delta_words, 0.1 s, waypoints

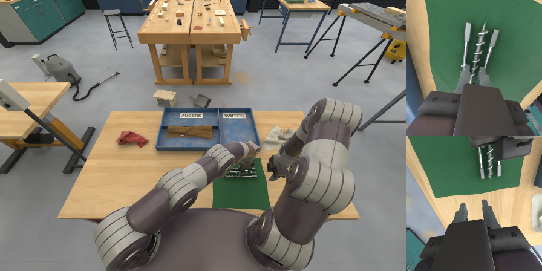R 343 762 340, 0 100 1, -1 -1 100, 36. L 215 844 399, 0 100 -1, -1 -1 -100, 21. Base. Head 0 52. Camera 1672, 0 79 61, 100 0 0

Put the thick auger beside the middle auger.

R left 1 ccw 1 L down 1 tipaway 1 tipright 1 close 1 B500500500 E502500
